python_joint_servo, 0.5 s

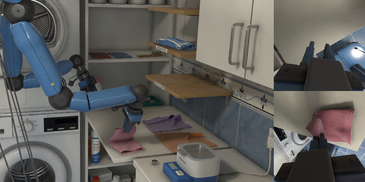R joints 7 17 81 29 -104 -7, 527 -162 89, -6 48 -88, 10 -87 -48, 6. L joints 2 -7 120 13 -87 -45, 474 184 134, 43 -20 -88, -67 -72 -16, 29. Torso joints 804. Base. Camera -9 -1657 677, 35 90 -25, 94 -35 3
right.servo_j([0.115, 0.303, 1.421, 0.504, -1.820, -0.126])
right.gripper.move(0.006)
left.servo_j([0.042, -0.123, 2.089, 0.219, -1.525, -0.794])
left.gripper.move(0.029)
torso.move(0.804)
base.move(0.000, 0.000, 0.000)

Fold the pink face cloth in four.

right.servo_j([0.271, 0.388, 1.109, 0.680, -1.772, -0.342])
right.gripper.move(0.005)
